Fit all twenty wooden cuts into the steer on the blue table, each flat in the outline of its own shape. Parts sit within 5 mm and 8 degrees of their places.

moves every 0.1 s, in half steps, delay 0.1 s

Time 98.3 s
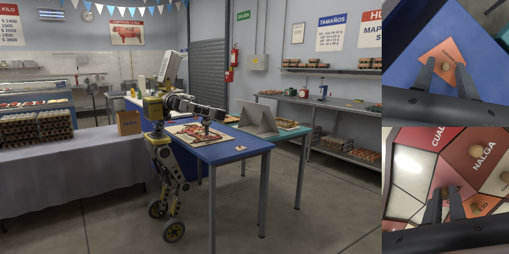C516 R532655714500600500465500406013e549596644 L513657885518593531585501448034e444589830

hold
hold
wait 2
R500474500 L500472500
R501450496500498500500 L501444496500502500500
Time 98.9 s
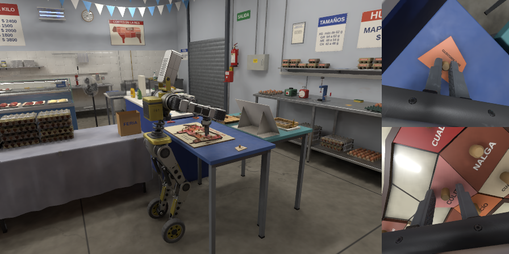C516 R532656714500600500465500406034e549596644 L514658884518593531585501448012e444589830

R516452481501492498500 L503428475498516499500
R533470460500482500500 L507432451498530499500
R555486438500472500500e480472425 L509456439500538500500e462474508
R566496421500464500500e469474412 L513484436500538500500
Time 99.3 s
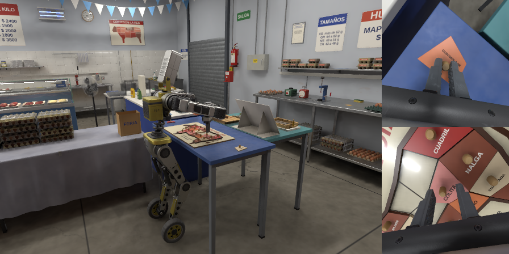C516 R537646708500600500474500404034e548590634 L515643878523593528577500436012e436582832

R574500413500462500500e460478411 L513500436499538502500
R574500413500462500500 L511502435497540501500
R574500413500460500500 L510500437498540499500
R574500413500460500500 L510500437500538500500
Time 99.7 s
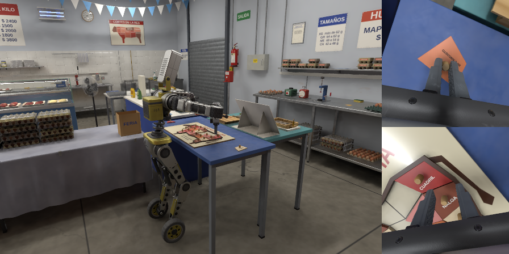C516 R553646689500600500501500400034e539586617 L517643864530593520555500417012e431582833

R573500411498460499500 L510500437500538500500
R572500412499460497500 L512500438500538500500
R574500413501460498500 L512500438498538499500
R574500413500460500500 L510502437498538499500
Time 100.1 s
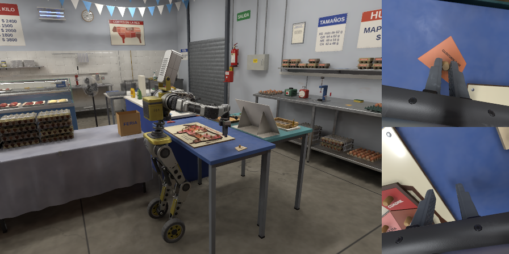C516 R566646673500600500526500403034e532584609 L519642852534593513533501406012e430582833

R574500413500460500500 L510502437500538500500
R570504416498462499500 L510500437500538500500
R559520429498468499500 L511498435500538500500
R545534447501476498500 L511500435500538500500
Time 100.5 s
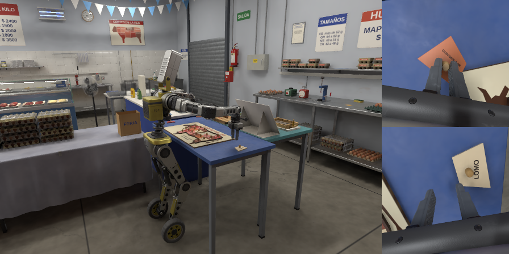C516 R581647654499600500552500415034e529583606 L521643839536593502505501400012e430582833

R525526471501486498500 L511500435499538502500
L510500437499540502500
L510500437498540499500
L510502437498538499500
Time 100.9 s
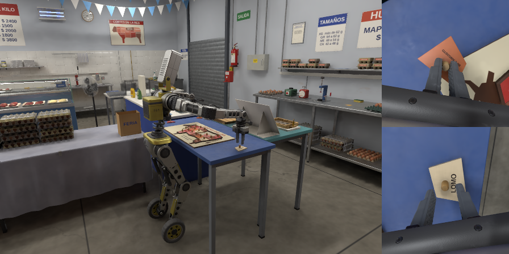C516 R587651647500600500562500421034e529584606 L523642823534593491473500404012e433583833

L510500437500538500500
L510498437500538500500e525496497
L510500437500538500500
R500500500 L512500438500538500500
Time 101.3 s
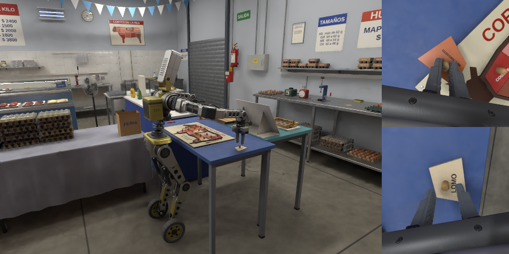C516 R587651647500600500562500421034e529584606 L525643811531593482450500414012e437583832

L511500435500538500500
L510500437500538500500
L510500437498538499500
L510500437498538499500
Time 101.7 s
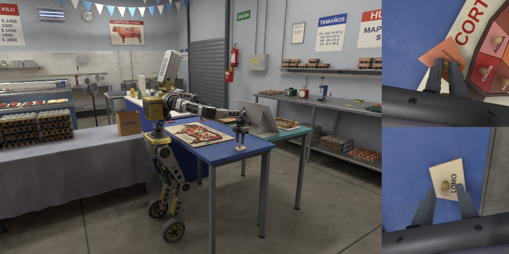C516 R587651647500600500562500421034e529584606 L527643798525593475427501431012e444584831

L510500437500538500500
L510500437500538500500
L509500439500538500500
L509500439500538500500
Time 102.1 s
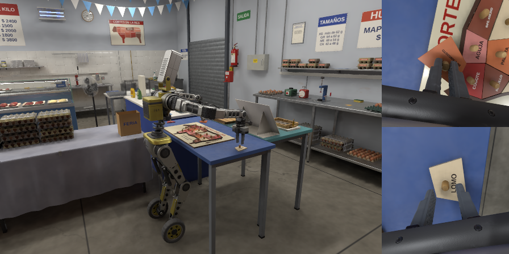C516 R587651647500600500562500421034e529584606 L530643783516593467409500458012e455586827

L510500437500538500500e551498475
L510500437500538500500
L510500437500538500500
L508500437500538500500
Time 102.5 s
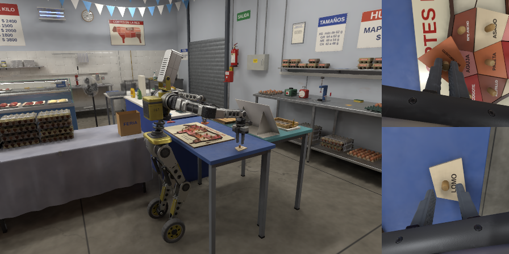C516 R587651647500600500562500421034e529583606 L531643771507593465402500481012e463585823

L510498437500538500500
L510500437500538500500
L510500437500538500500
L510500437500538500500
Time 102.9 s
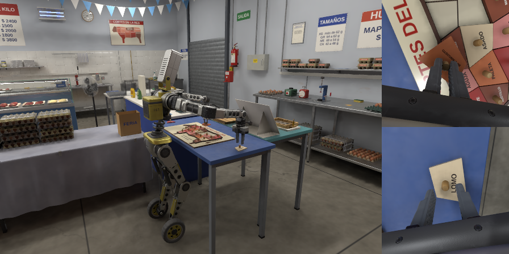C516 R587651647500600500562500421034e529583606 L533643758497593464400500510012e474587815

L509500439500538500500
L509502439500538500500
L509510439500538500500
L508522443500534500500
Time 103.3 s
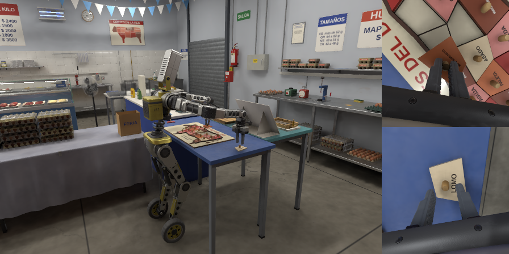C516 R587651647500600500562500421034e529583606 L535643744486593467407500538012e484587804

L505538465501522498500
L503544488
L500532500
L500512500
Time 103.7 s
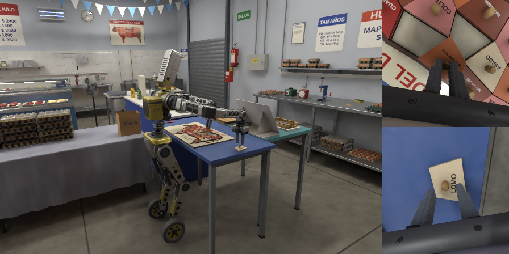C516 R587651647500600500562500421034e529583606 L536651736481593470415500553012e489592796

hold
hold
R500514500 L502506501
R500528500 L502512501499500502500
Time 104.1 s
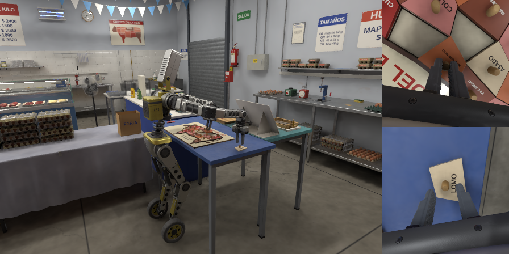C516 R587651647500600500562500421034e529583606 L536651736482593470415500553012e489592796

R500532500 L501516503
R500526500 L501514503
R500516500 L501508503500498500500
R500510500 L500504500
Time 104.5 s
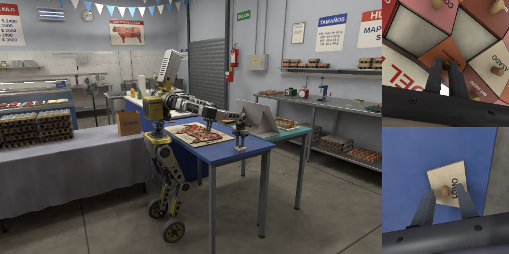C516 R587657647500600500562500421034e530585607 L537654737481593469415500553012e489593795

hold
hold
hold
R500500500500500500466 L500502500500500500522
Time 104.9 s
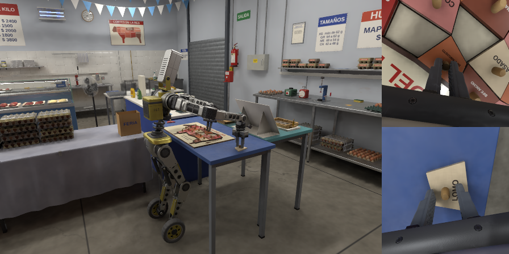C516 R587658647500600500562500421034e530585607 L537655737481593469415500552012e489594795

hold
L500500500
hold
R500484500 L500486500
